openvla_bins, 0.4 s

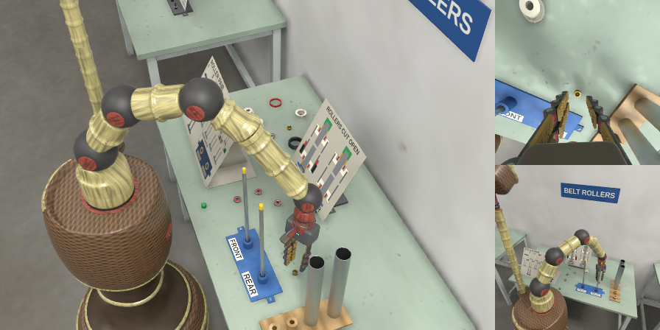R 152 300 1735, -6 75 66, 76 46 -46, 38. Base. Camera 1539, -3 -68 -73

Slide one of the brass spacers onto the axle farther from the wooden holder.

128 133 132 128 128 128 73 128 128 128
